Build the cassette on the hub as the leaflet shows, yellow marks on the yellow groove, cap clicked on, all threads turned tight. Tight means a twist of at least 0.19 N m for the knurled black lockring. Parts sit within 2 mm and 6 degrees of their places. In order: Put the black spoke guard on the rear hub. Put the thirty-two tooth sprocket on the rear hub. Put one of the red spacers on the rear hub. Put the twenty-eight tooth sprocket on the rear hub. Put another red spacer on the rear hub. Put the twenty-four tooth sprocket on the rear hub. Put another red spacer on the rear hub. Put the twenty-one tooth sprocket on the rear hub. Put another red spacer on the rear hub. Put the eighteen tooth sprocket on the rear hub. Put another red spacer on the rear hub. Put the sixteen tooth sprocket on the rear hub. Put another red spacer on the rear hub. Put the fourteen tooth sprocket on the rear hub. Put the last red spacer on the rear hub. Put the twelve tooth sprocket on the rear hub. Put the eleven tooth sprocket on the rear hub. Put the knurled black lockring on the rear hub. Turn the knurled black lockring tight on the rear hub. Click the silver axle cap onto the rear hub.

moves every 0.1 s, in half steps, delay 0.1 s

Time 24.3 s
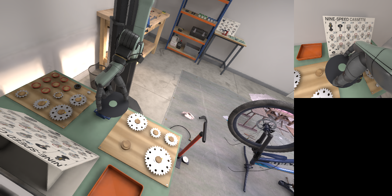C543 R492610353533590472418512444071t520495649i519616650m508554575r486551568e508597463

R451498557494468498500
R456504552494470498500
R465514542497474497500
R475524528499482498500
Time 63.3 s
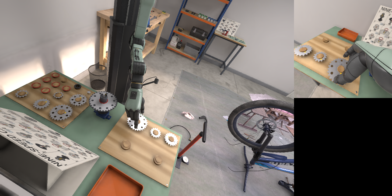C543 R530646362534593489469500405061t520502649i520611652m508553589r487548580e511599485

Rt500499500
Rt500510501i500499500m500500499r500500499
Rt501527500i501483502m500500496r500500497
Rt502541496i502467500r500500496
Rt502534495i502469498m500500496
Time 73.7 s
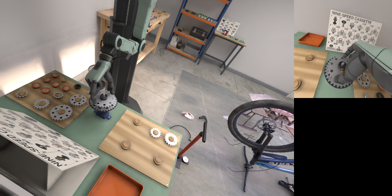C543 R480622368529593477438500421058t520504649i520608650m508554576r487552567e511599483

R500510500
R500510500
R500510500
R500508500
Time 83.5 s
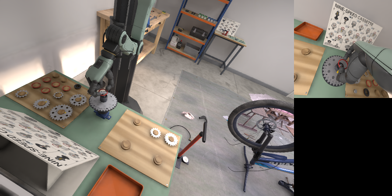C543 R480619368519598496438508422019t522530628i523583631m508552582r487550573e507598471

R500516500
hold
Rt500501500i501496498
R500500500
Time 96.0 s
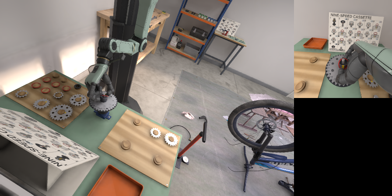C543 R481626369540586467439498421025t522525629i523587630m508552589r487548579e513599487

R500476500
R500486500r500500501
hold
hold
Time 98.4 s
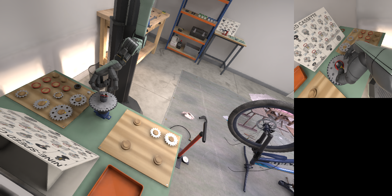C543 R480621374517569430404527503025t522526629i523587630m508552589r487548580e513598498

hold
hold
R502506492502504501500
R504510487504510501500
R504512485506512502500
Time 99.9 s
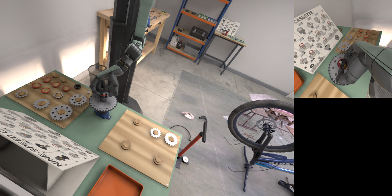C543 R481625370511572431404526512025t522526629i523587630m508552589r487548580e512599492

Ri500495500
Rt500498500i500499500
Rt500500499i500498499m500500499r500500498
Rm500500496r500500496
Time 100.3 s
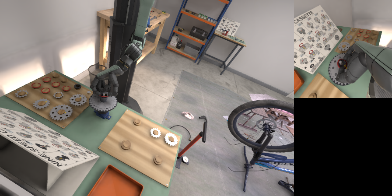C543 R481624370511572431404526512020t522529629i523583631m508552589r487548580e512599492

Rt500502499i500497499
Rm500500496r500500496
Rm500500496r500500497
Rr500501497
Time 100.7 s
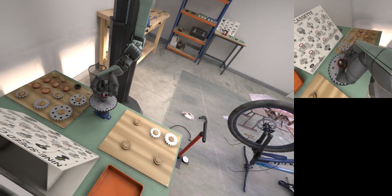C543 R481624370511572431404526512020t522529629i523582630m508553585r487549575e512599492

Rm500500497
hold
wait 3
R501502498
hold
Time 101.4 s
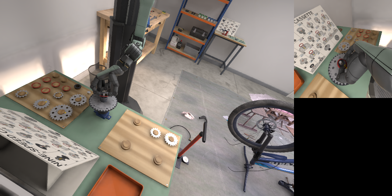C543 R481624370511572431404526512020t522529629i523582630m508553581r487549573e512599492

hold
R501492498
R501480498
R501474498
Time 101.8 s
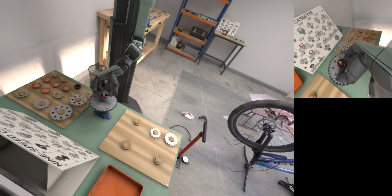C543 R481623370511572431404526512020t522529629i523583630m508553581r487549573e512599491

R501472498
R501482498
hold
hold
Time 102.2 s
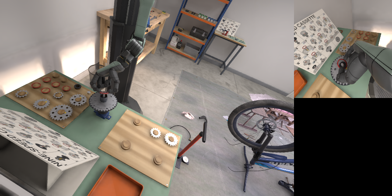C543 R481619369511572431404526512020t522529629i523583630m508553581r487549573e512599490

hold
hold
hold
R499500502
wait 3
R498500499507486504500
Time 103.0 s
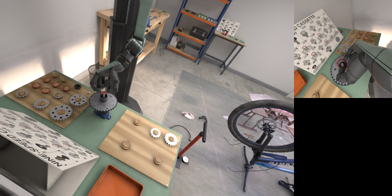C543 R481619370511572431404526512020t522529629i523583630m508553581r487549573e512599490

R499498498514474510500
R497498497514470510500
R497498497514468510500
R497498497514468510500
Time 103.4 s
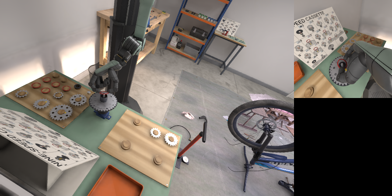C543 R480619370519580443402518492020t522529629i523583630m508553581r487549573e512599488

R497498495514468510500
R497500495513468512500
R499500498513470512500
R499500498514470510500
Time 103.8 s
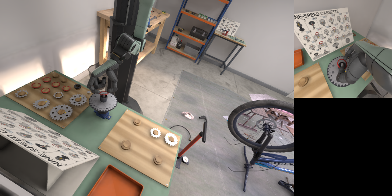C543 R480619369524586455405512473020t522529629i523583630m508553581r487549573e512599486

R499500498514468510500
R497502497514468510500
R497502495514468510500
R499502496514470510500
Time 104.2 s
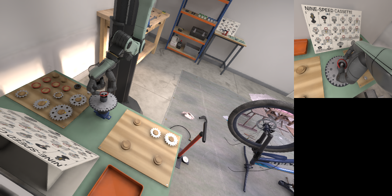C543 R480620369526593473415509449020t522529629i523583630m508553581r487549573e510599480

R499502496513470512500
R499502496513468512500
R501502496516468511500
R499502496516470511500
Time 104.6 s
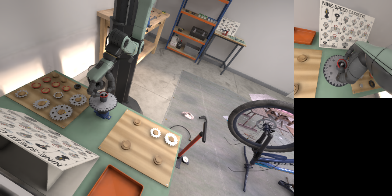C543 R480621369522597490429509430020t522529629i523583630m508553581r487549573e508599474

R499502496512472510500
R501502498507482504500
hold
R500500500
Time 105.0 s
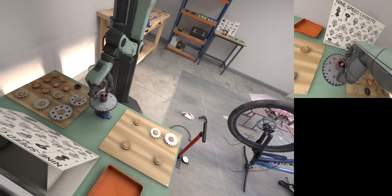C543 R479621369519598499439511422020t522529629i523583630m508553581r487549573e507598471

R500500500500500500500
hold
hold
R500504500497500497500
R500508500495500495500
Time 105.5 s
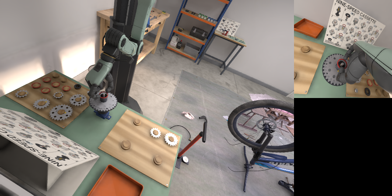C543 R479621369519598499439511422020t522529629i523583630m508553581r487549573e507598471

R500508500
R500506500
R501504502
hold
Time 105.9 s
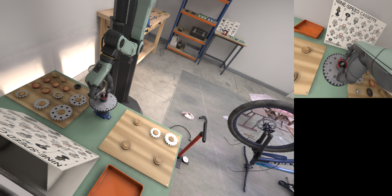C543 R480623369521598497439511422020t522529629i523583630m508553581r487549573e507598472

R503500503
R503500503498500499500
R501500502495500503500
R501502502492500508500r500500499
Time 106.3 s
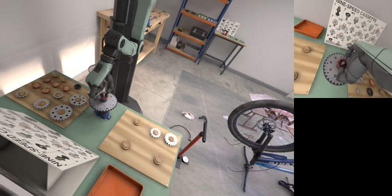C543 R480623369521598496439510421019t522529629i523583630m508553581r487549573e508598473

R501502502489500509500
R501502502490500507500
R502502501
R501504498498500501500
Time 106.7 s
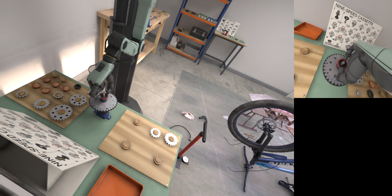C543 R480623369515598489439501421019t522529629i523583630m508553581r487549572e510599479

hold
R500500500
hold
hold
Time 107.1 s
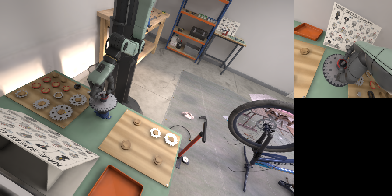C543 R480624369515598488439500421019t522529629i523583630m508553581r487549572e510599479

hold
R500504500
R500508500
R500508500497500497500
R499506502494500492500
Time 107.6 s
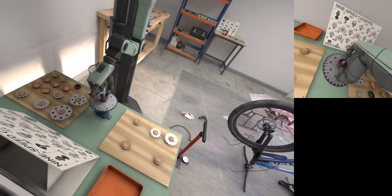C543 R480625369515598488439500421019t522529629i523583630m508553581r487549572e510599480

R498508501490500485500
R498510501485500479500
R498508501481500478500
R498506501480500476500
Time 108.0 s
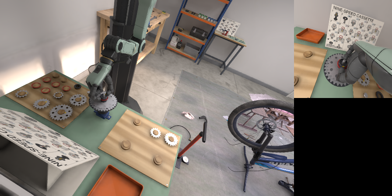C543 R480627369529593477439500421020t522529629i523583630m508553581r487549572e511599484

R497508503483500479500
R498508501487500486500
R500508500494500492500
R500510500
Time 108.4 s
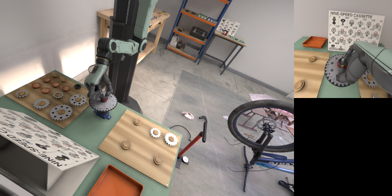C543 R480628369540586469439500421020t522529629i523583630m508553581r487549572e513599487

R500510500
R500510500
hold
hold
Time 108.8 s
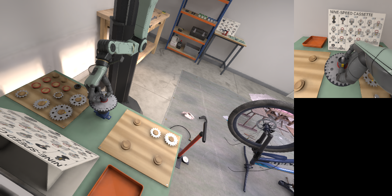C543 R480630369541586469439500421020t523529629i523583630m508553581r487549572e513599487

hold
Rt500501500i500498500
Rt500499500i500500501
Ri500501500
Rt500499500
